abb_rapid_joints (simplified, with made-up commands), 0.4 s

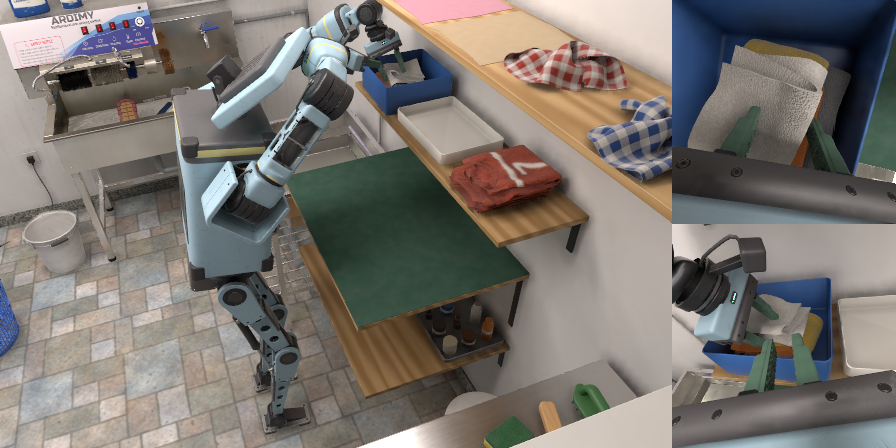R joints 146 1 -102 90 -110 64 86, 495 126 1385, 87 26 -41, 28 -96 0, 20. L joints 117 31 -77 64 100 -93 -57, 590 193 1306, 28 -31 -91, -95 3 -30, 54. Torso joints 511. Base. Camera -78 -1405 2092, 20 74 -64, 95 -30 -5
T_ROB_R: MoveAbsJ [145.6,0.9,-101.7,90.2,-109.6,63.8,86.4], v10, fine, tool0;
T_ROB_R: g_MoveTo 19.6;
T_ROB_L: MoveAbsJ [117.4,30.6,-76.7,63.9,100.0,-92.6,-56.8], v10, fine, tool0;
T_ROB_L: g_MoveTo 54.4;
Set_torso [510.7];
Set_base [0.0,0.0,0.0];

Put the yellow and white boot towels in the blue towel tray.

T_ROB_L: MoveAbsJ [117.4,34.9,-75.3,72.8,95.7,-86.2,-54.6], v100, fine, tool0;
T_ROB_L: g_MoveTo 54.3;
Set_base [-0.1,-0.1,0.0];
